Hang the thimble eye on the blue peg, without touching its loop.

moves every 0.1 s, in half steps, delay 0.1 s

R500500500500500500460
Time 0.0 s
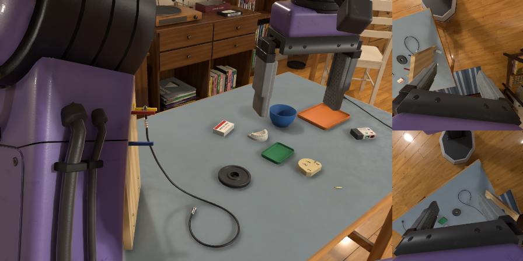C532 R538554352500600500403500477094e617519334 L427542358500600500403500477094e482512301

R496502503496504503460
R493506505490510506460
R486516515482518514479
R478526527475524519500
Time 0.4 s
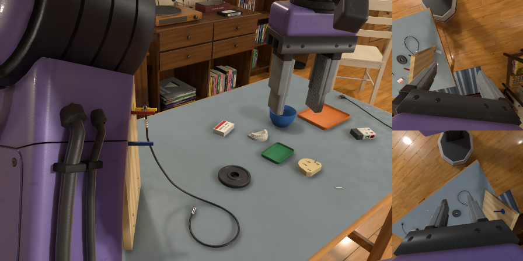C532 R537554353498600497402497481035e617519335 L427542358500600500403500477094e482512301

R471536541472526522500
R466542552471528524500
R463546558471528524500e500546549
R462546559471530524500e500550549
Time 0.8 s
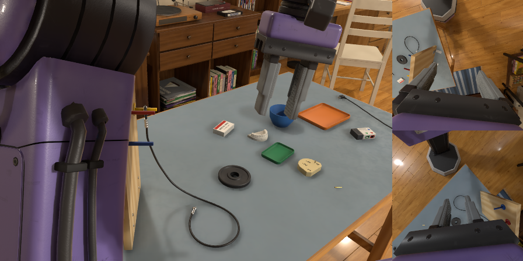C532 R532561360484597482402483498034e618524340 L427542359500600500403500477094e482512301

R464546560471530524500
R463546562470530525500
R463546562470530525500
R463546562470530525500
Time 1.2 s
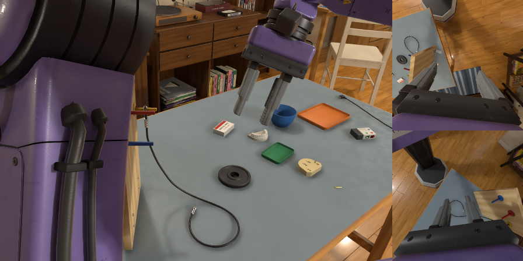C532 R525569370466589469406471519034e617532348 L427542358500600500403500477094e482512301

R463544562471530524500
R462544564471530524500
R460544563471530524500e491558536
R459542565470530525500
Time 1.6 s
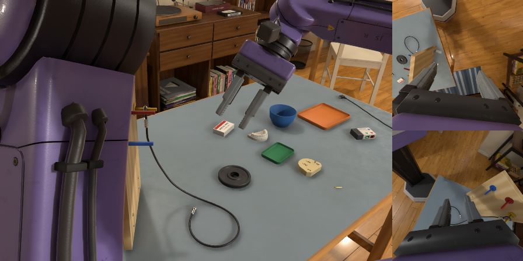C532 R519576381449577461416464541034e616540354 L427542358500600500403500477094e482512301

R458542564470530525500
R458542564471530524500
R456542563471530524500
R454540562471530524500
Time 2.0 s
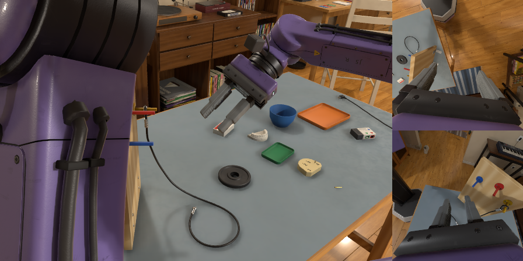C532 R511584392432561459430463562034e613550360 L427542359500600500403500477094e482512301

R451540563470530525500
R451540563470530525500
R451540563470532525500
R450538562471532524500
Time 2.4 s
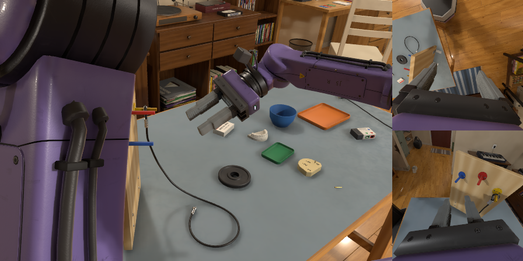C532 R503591403418543463448468579034e608561364 L427542358500600500403500477094e482512301

R448538561471532524500
R446538560471530524500
R449538560470530525500
R450534556470530525500
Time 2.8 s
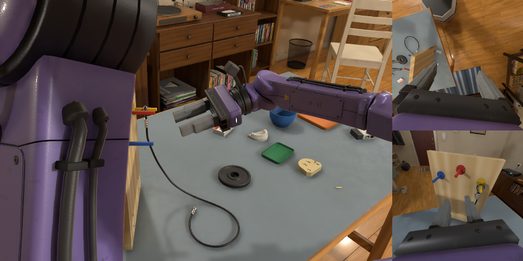C532 R494598414407525473467477592034e601571366 L427542358500600500403500477094e482512301

R458530550469530523500
R464522542469532523500e479558497
R473514533472528522500
R481508522478524518500
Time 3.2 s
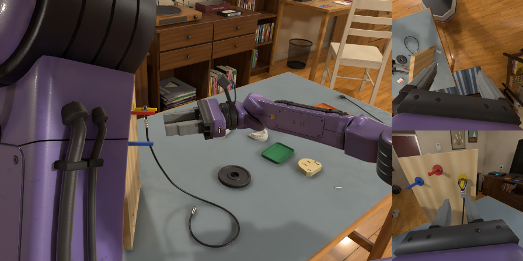C532 R487604423401508486486492599034e594582366 L426542359500600500403500477094e482512301

R489502513485516513500
R495500506
R499498502
hold
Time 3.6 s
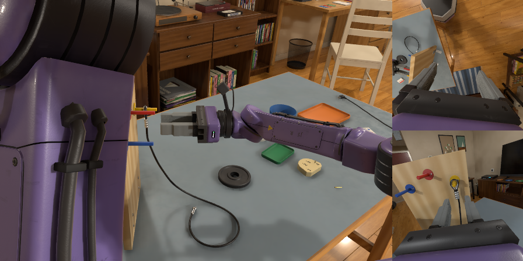C532 R485604425400501495495500600034e594587366 L427542359500600500403500477094e482512301

hold
R498500499
R489500499
R479502497
R468504498
R463504498499502502500
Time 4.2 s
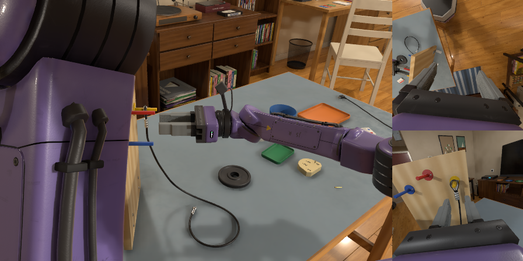C532 R483604425400500495495500600034e591587365 L427542358500600500403500477094e482512301

R462504497
R464502496
R471500499
R477500498
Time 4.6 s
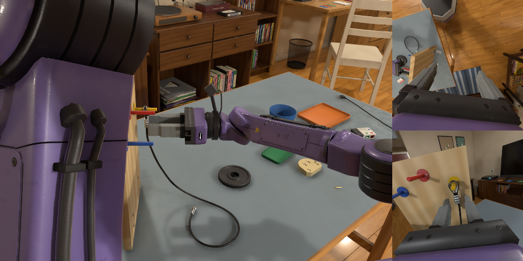C532 R478605424400499496496501600034e586588365 L426542358500600500403500477094e482512301

R487500500
hold
hold
hold
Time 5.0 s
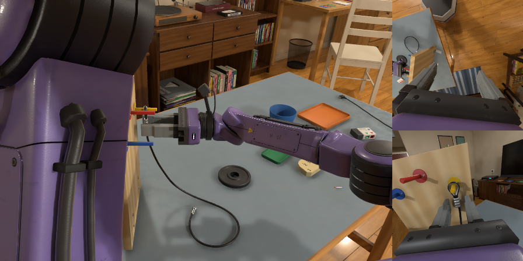C532 R474605424400500496496500600034e583588364 L426542358500600500403500477094e482512301

R500500500500500500466
hold
hold
hold
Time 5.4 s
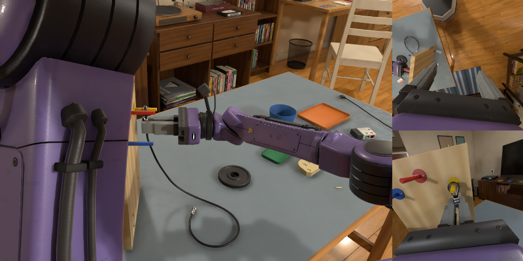C532 R474605424400499496496500600012e583588364 L427542358500600500403500477094e482512301

hold
R507496499
R513494500
R524494501
R533498501
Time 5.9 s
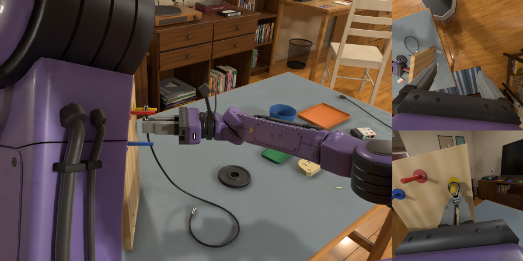C532 R475605424400500496496501600012e584588364 L426542358500600500403500477094e482512301

R540500500
R543500499
R543498485
R542498469
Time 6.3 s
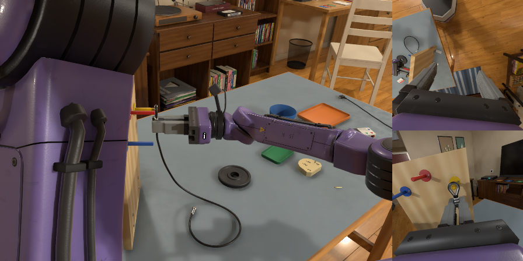C532 R481604424400500496496500600012e591587365 L427542358500600500403500477094e482512301

R530500443
R519500425
R508500406
R504498400
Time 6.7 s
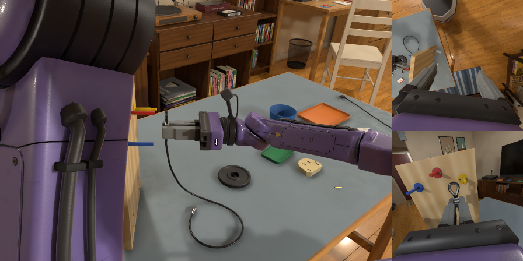C532 R487605417400500496496500600012e604587365 L427542359500600500403500477094e482512301

R504500400
R505500409
R503500421e540516486
R501500434
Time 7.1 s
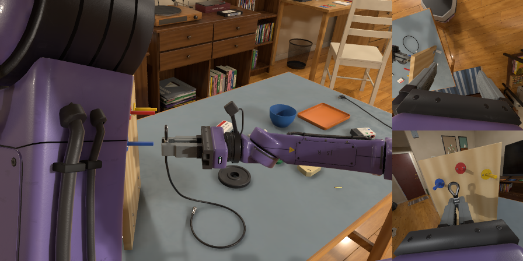C532 R488604400400500496496500600012e616587363 L427542358500600500403500477094e482512301

R492500452
R485500471
R485500486
hold
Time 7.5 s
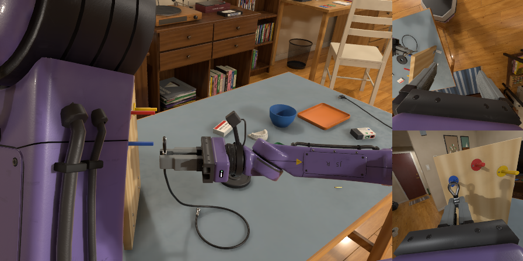C532 R487604390400500496496500600012e619590362 L427542358500600500403500477094e482512301

hold
hold
hold
R494498499
R486498497
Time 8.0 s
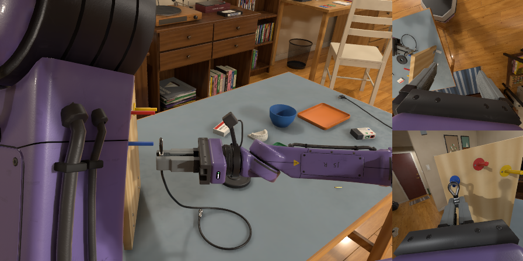C532 R486605390400500496496500600012e618590362 L427542358500600500403500477094e482512301

R477498498
R472500498
R470500498
R468500498
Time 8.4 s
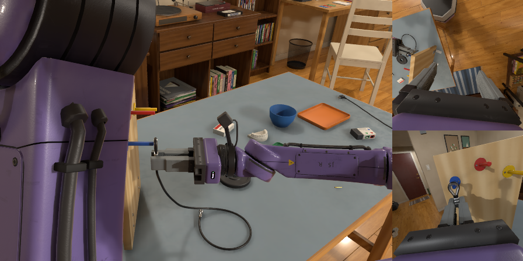C532 R483604389400500495495500600012e615590363 L427542358500600500403500477094e482512301

R470500498
R472500498
R480502499
R487504498
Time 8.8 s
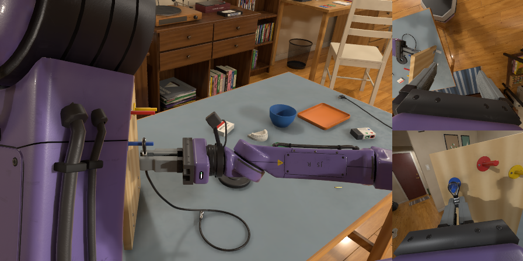C532 R478605389400500496496500600012e611591364 L427542358500600500403500477094e482512301

hold
hold
R500500500
hold
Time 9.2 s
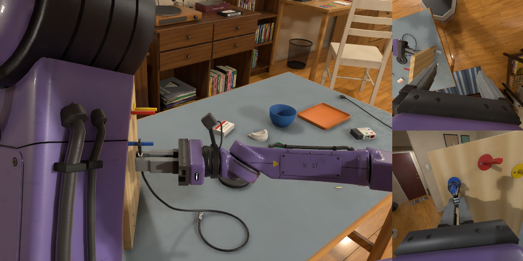C532 R476605389400500496496500600012e609591364 L427542359500600500403500477094e482512301

hold
R500500500500500500522
hold
hold
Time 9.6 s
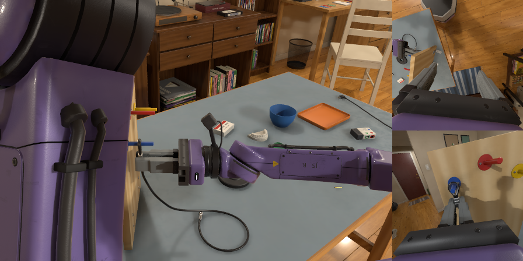C532 R476605389400500496496500600014e609591364 L427542358500600500403500477094e482512301

hold
R507500499
R520500501
R537500502
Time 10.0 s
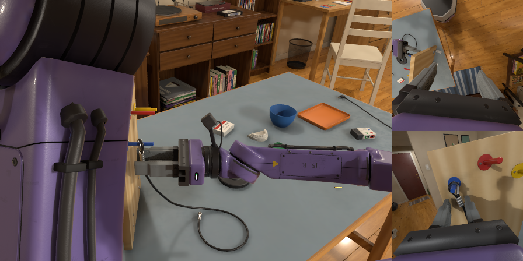C532 R476605389400500496496500600034e610591364 L426542358500600500403500477094e482512301

R550500502
R564500500
R577500502
R583500503
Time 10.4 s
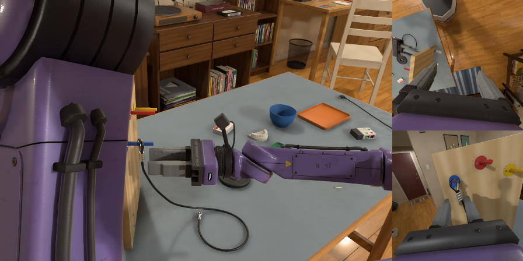C532 R484605389400500496496500600034e616590363 L427542359500600500403500477094e482512301

R582500505
R572500502
R561500503
R542500501
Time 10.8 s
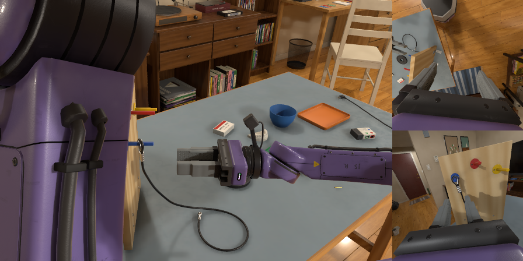C532 R498605390400500496496501600034e628588359 L427542358500600500403500477094e482512301

R522500500
hold
hold
hold
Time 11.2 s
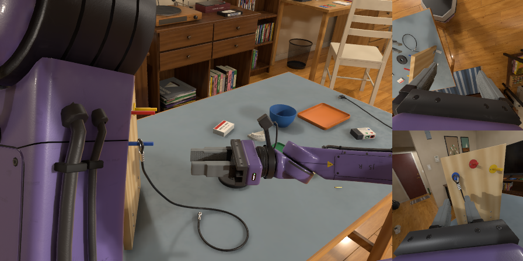C532 R503605390400500496496500600034e632587357 L427542358500600500403500477094e482512301

R500500500
hold
hold
hold
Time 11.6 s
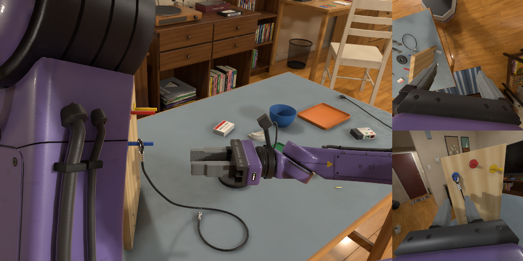C532 R503605390400500496496500600034e632587357 L427542358500600500403500477094e482512301

hold
hold
hold
hold
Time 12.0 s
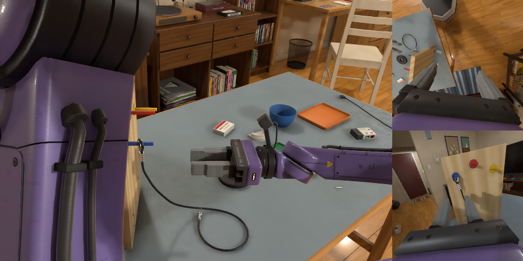C532 R503605390400500496496500600034e632587357 L427542358500600500403500477094e482512301

done
